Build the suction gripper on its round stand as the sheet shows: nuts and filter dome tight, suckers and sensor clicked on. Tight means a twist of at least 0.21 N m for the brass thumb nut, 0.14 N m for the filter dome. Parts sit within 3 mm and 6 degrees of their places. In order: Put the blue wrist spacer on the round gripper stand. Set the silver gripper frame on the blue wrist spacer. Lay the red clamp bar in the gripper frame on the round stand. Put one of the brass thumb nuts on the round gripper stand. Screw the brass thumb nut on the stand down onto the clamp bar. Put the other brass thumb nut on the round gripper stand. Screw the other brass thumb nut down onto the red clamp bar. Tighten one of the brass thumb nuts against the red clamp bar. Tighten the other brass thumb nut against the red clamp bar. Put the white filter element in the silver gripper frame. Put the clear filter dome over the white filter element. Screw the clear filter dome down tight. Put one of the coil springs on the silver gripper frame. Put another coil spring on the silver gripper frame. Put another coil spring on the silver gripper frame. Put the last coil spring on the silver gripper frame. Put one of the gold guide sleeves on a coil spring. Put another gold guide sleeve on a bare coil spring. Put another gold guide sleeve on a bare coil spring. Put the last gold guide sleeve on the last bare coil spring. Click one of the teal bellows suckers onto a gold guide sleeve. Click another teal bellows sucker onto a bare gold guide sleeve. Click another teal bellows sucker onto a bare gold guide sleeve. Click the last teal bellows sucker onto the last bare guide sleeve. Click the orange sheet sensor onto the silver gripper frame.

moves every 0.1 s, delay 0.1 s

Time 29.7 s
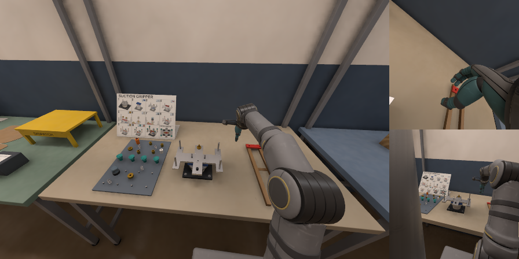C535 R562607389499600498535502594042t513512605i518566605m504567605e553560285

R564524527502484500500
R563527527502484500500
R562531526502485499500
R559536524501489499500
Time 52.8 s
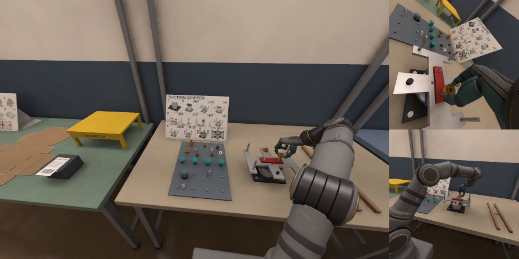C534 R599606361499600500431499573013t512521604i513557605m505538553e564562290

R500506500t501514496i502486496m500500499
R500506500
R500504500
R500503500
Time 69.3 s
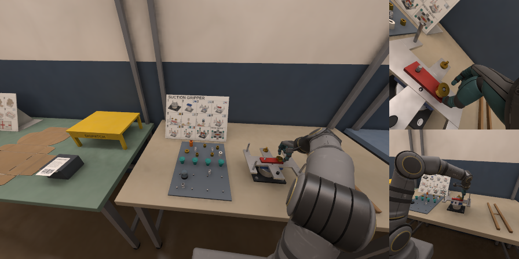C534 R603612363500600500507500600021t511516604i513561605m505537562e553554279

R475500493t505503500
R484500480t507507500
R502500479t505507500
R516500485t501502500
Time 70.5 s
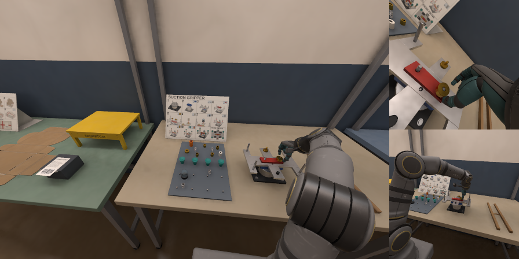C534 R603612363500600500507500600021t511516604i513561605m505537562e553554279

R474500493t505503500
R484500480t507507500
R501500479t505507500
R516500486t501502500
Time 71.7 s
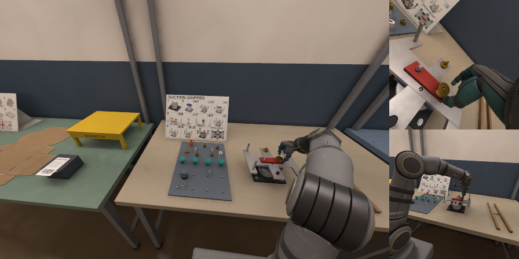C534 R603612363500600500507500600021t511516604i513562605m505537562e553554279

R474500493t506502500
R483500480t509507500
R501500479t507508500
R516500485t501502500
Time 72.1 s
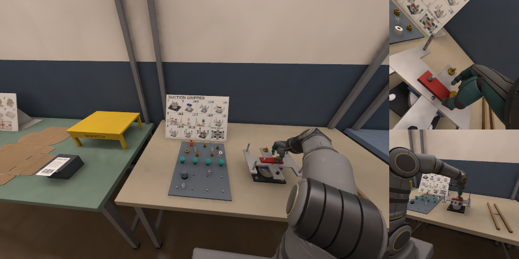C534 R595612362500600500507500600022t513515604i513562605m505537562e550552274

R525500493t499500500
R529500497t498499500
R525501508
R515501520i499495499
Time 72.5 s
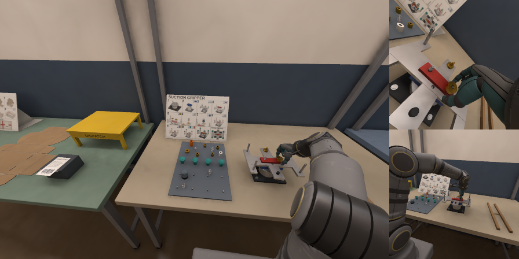C534 R601612358500600500507500600022t514517604i513566606m505537562e551552274

R498500522
R485500515i500499500
R475500508i500501500
R472500507
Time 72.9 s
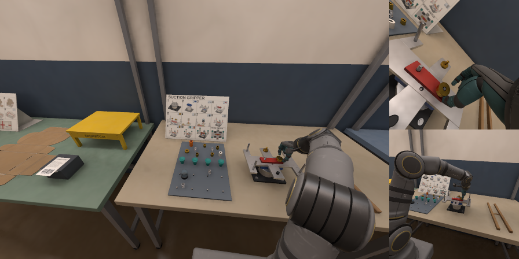C534 R603612363500600500507500600021t512516605i512561605m505537562e553554279

R476500507
R483500506t510506500
Rt509510500
hold
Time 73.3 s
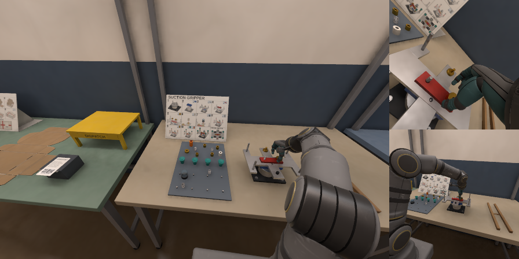C534 R596612365500600500507500600025t512512605i513562605m505537562e550553277

Rt500501500
Rt498499500
R500500498
R499500486
R500500475
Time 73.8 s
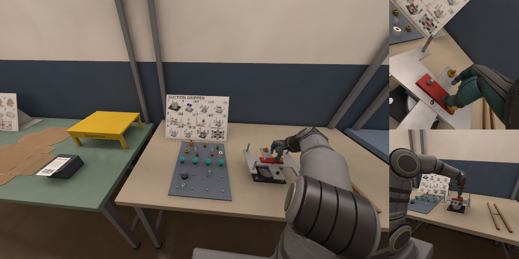C534 R595612365500600500507500600020t514517604i513562605m505537562e550553277

R507500476
R517500485
R525500493
R529500497
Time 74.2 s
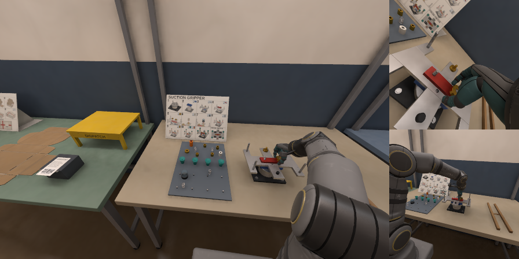C534 R597613359500600501507499600021t513517604i513563605m505537562e550552272

R525500508i500497500
R515500521i500495500
R498500523
R485500515i500499500
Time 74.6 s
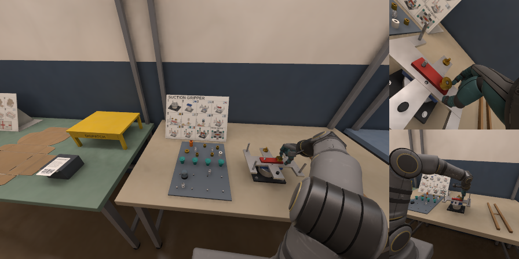C534 R603612359500600500507500600021t513517604i513563605m505537562e552554278

R475500508
R472499506500499500500i500501500
R480500503500493500500
R492501499500487500500t508507500
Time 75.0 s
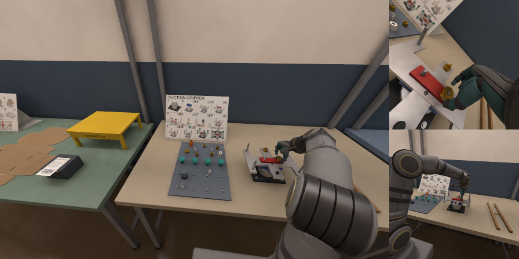C534 R599613364500600500507500600026t507511604i513562605m505537562e551554278

R506501493500481500500t506509500
R512501489500479500500t503508499e508505510
R511501491500484500500
Rt498505499
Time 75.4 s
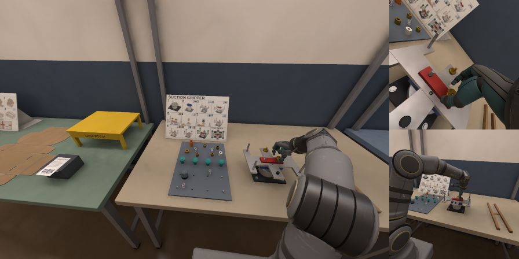C534 R598613363500600500492500600021t516516605i513562605m505537562e553554279

hold
Rt497502500
hold
Rt497501500
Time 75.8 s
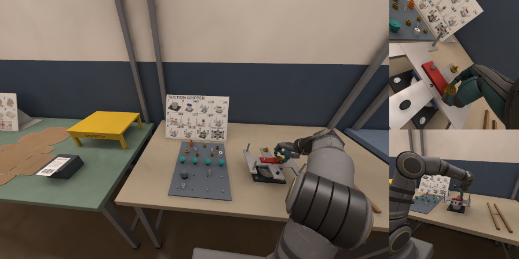C534 R600613361500600500483500599018t515519604i513562605m505537562e553555280

R500498500t497497500i500502500
R499487501t497495500i500503500
R496474502t498495500i500503500
R485461505t500496500
R472456509500499500500
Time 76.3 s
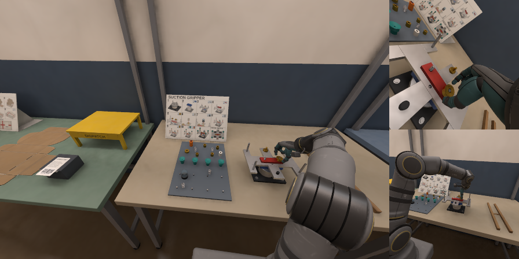C534 R600611361500600500483500599022t512516604i513564605m505537562e553554280

R456461514500498500500
R443471518500497500500t501499500
R436484521500497500500
R432494522500496500500
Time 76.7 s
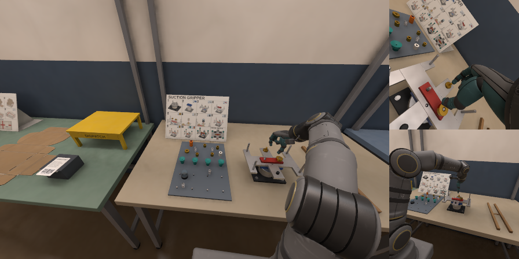C534 R589598365501600500482500598025t512513604i513565605m505537562e550553276

R431501522
R430506522500496501500
R430510522500496501500
R431513523
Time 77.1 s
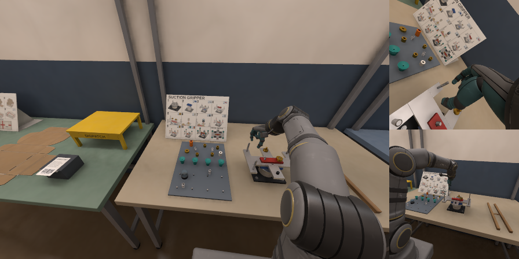C534 R568597371501600500479500598026t513513604i513565605m505537562e546552274

R431515522500496500500
R432517522
R433519522501496500500
R433521522501496500500
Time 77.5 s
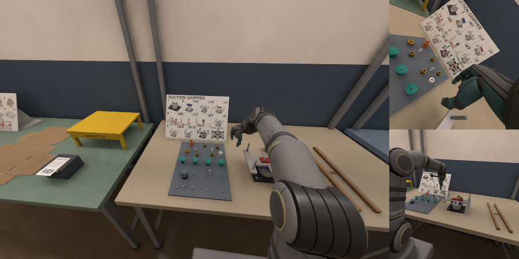C534 R546601378501600500475501597026t513513604i513565605m505537562e543552276

R433522522501496500500
R433523521500496501500
R434525521500496501500
R435526521
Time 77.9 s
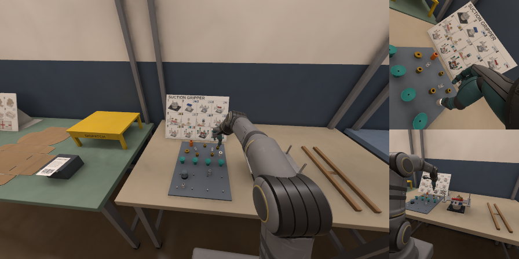C534 R525608384501600500471500596026t513513604i513565605m505537562e538555282

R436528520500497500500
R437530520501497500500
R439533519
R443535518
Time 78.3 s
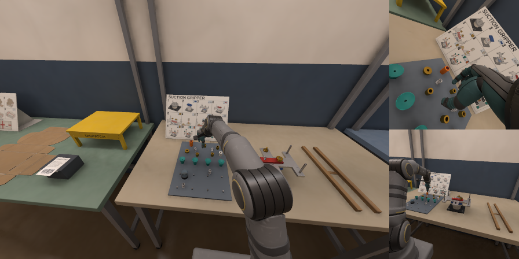C534 R508615390501600499468501595026t513513604i513565605m505537562e531560290

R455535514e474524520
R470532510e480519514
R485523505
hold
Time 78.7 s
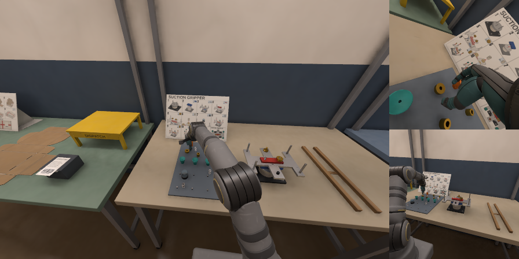C534 R490627395501600500467500594026t513513604i513565605m505537562e523567297

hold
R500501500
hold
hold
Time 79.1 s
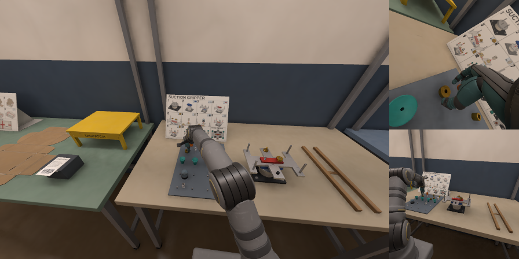C534 R488630396500600500467500594026t513513604i513565605m505537562e522569298

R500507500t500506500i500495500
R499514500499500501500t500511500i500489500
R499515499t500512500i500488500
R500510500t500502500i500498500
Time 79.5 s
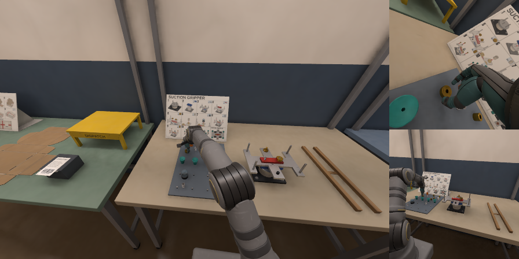C534 R488632396500600500467500594020t513517604i513561605m505537562e522569298

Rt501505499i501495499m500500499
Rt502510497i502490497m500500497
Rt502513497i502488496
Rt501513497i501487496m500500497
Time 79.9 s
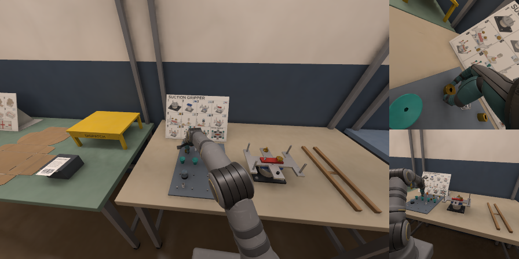C534 R488634395500600500467500594013t513521604i513557605m506537561e522570299

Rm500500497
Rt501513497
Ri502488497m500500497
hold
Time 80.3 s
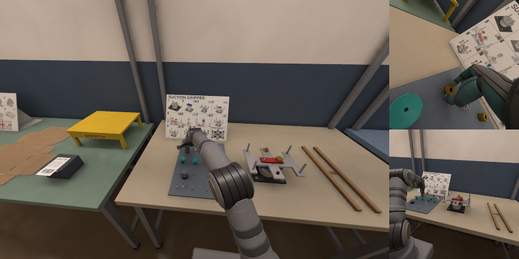C534 R488634395500600500467500594013t513522604i512556605m506537557e522570299

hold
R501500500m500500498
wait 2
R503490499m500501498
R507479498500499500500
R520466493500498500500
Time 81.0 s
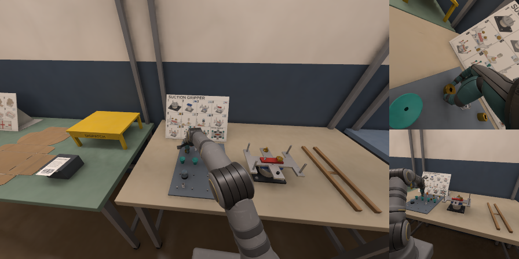C534 R488634395500600499467500594013t513522604i513557605m506538553e522569299

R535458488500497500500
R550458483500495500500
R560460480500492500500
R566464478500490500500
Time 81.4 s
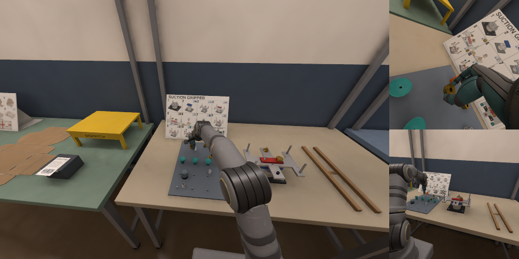C534 R498622392500600500463500593013t513522604i513557605m506538552e527564295

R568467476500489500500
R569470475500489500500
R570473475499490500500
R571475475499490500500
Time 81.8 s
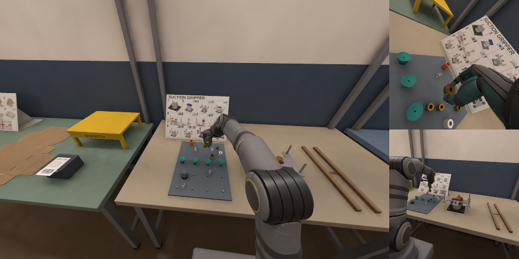C534 R516613386500600500454500589013t513522604i513557605m506538552e538557287

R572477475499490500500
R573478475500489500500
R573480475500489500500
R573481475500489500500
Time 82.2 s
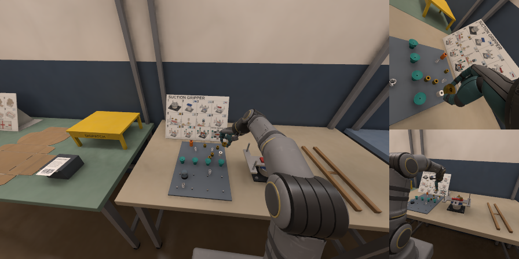C534 R540605378500600500444500583013t513522604i513557605m506538552e544554281

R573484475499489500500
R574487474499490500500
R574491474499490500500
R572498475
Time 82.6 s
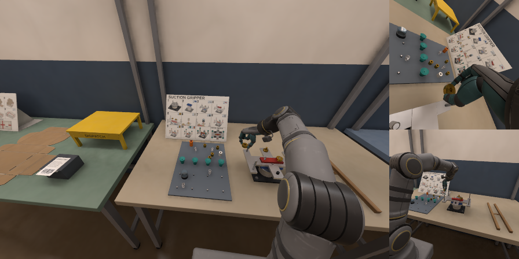C534 R563600370500600500435500576013t513522604i513557605m506538552e550554281

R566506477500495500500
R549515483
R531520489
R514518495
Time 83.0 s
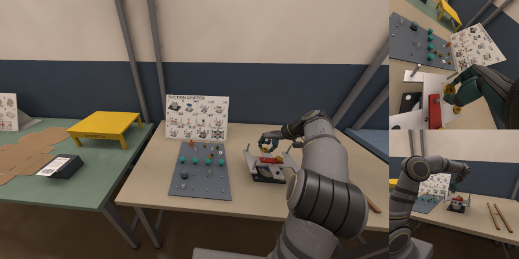C534 R582602364500600500431500572013t513522604i513557605m506538552e556557283

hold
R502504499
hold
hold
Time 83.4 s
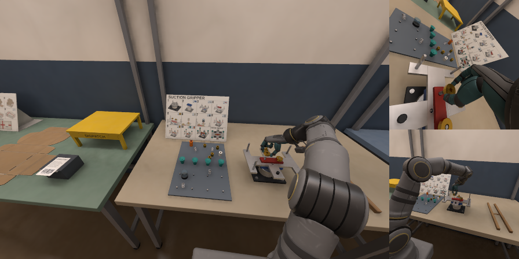C534 R584606363500600500431500572013t513522604i513557605m506538552e558557284

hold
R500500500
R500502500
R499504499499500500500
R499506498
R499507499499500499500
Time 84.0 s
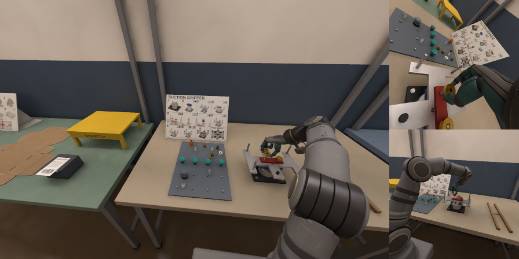C534 R584606362500600500431500572013t513522604i513557605m506538552e557557284

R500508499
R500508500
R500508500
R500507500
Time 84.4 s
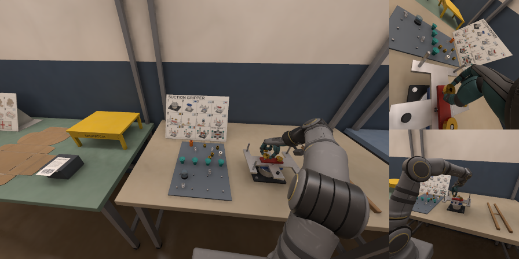C534 R584609362501600499431501572013t513522604i513557605m506538552e557557284

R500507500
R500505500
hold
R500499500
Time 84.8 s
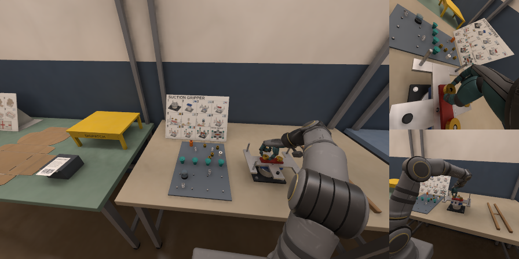C534 R584611362501600499431501572013t513522604i513557605m506538552e557557284

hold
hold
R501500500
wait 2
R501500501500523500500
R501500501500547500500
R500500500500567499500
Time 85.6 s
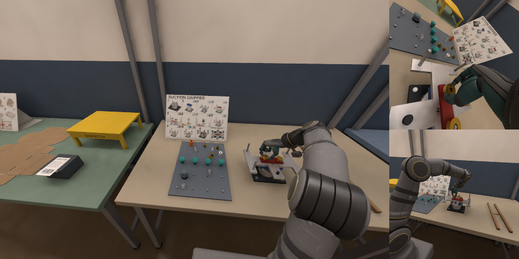C534 R584611362501600498437502578013t513522604i513557605m506538552e557557283

R500501500501571499500t499510498i501490498
R500500500502554499500t500503499i500497499
Rt501499500i500501500
Rt501498500i500501500
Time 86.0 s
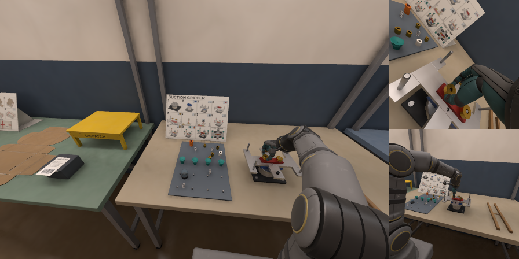C534 R584611362500600498500502600014t512522604i513558605m506538552e549551271

R501500501500504500500t501498500i500502500
Rt501498500i500502500
Rt501497500i500503500
Ri500502500
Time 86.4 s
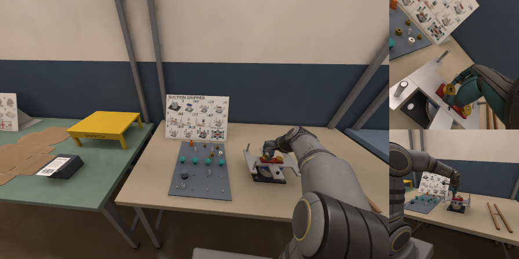C534 R584611362500600499507501600017t513519604i513560605m506538552e548551269

Rt500498500m500499502
Rm500499505
Rm500498506
R500500497m500499506
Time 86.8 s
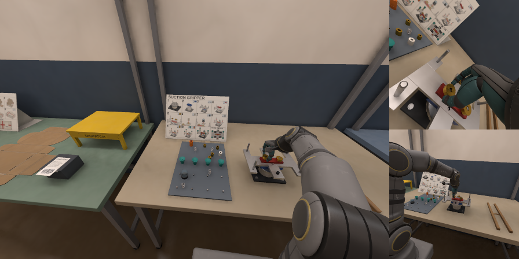C534 R584611362500600499507501600020t513517604i513561605m506537555e548551269

R501500494501501500500m500500505
R505499492i500501500
R510500490m500500503
R512500488
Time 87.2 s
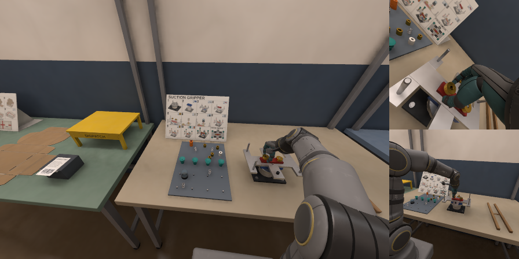C534 R584611361500600500507500600020t513517604i513563605m506536561e548551267

R510500485i500498500
R503500483i500496500
R497500483i500495500
R491500485
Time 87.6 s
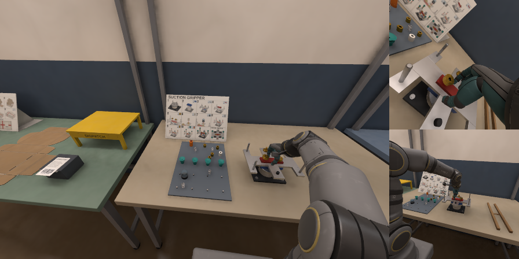C534 R587611356501600500508500600022t513517604i512567606m506536563e548550265

R485500489i502492499
R481500496i502491499
R478500504i502493499
R481500512
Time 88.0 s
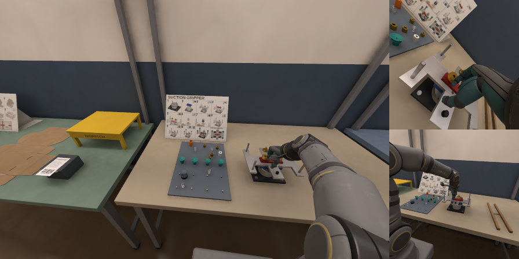C534 R583611353501600500509500600017t513517604i512557604m506536563e546550260

R488501517i501503501
R495501519500499501500i501506501
R502502519i500509502
R510502516i499512502
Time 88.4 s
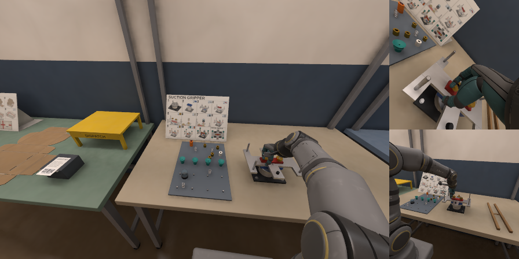C533 R580610356500600500508500600015t513517604i514552603m506536563e546550262

R516501512i498515502
R521501505i498515502
R523501498i497511501
R517500491
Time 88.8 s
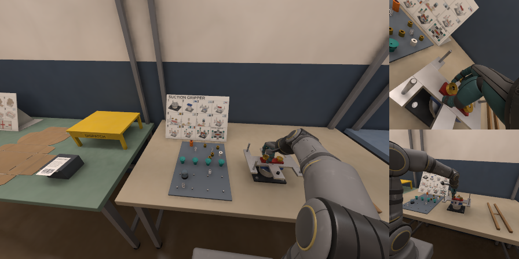C534 R583611360500600500507500600022t513517604i514566606m506536563e548550266

R510500487i499499500
R503500484i500494499
R497500484
R491500486i501492499
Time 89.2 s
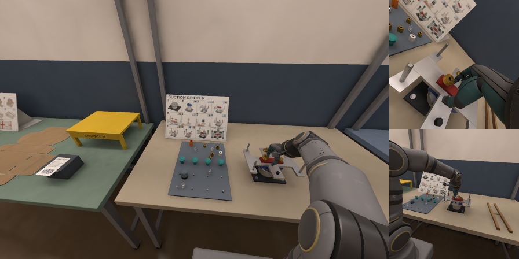C534 R587611356500600500507500600024t513517604i512569606m506536563e548550265

R485500490i502491499
R481500496i502490499
R477500504i503491500
R479500512
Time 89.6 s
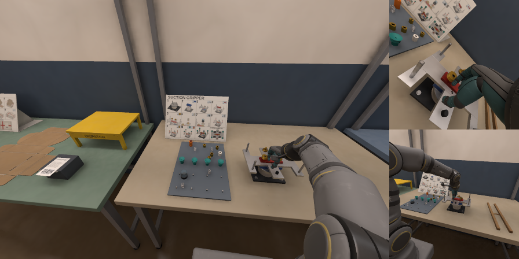C534 R583611353500600500508500600018t513517604i512557604m506536563e546550261

R487501517
R496502519i500505501
R502502519i499508502
R510502516i499511502
